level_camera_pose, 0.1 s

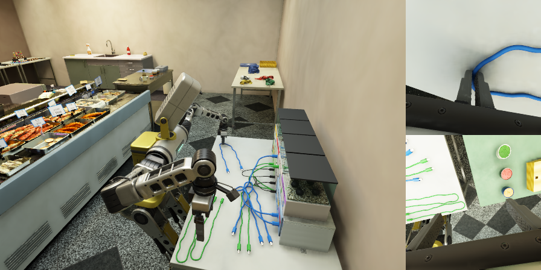R -2 549 512, 0 100 0, -24 0 -97, 110. L 146 896 1635, 0 100 0, -1 0 -100, 8. Base. Camera 911, -1 45 89, 100 2 0
R500637378500600500476500403110 L536724659500600500499500400008 B500500500

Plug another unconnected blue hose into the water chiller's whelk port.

L536724659500600500500500400034
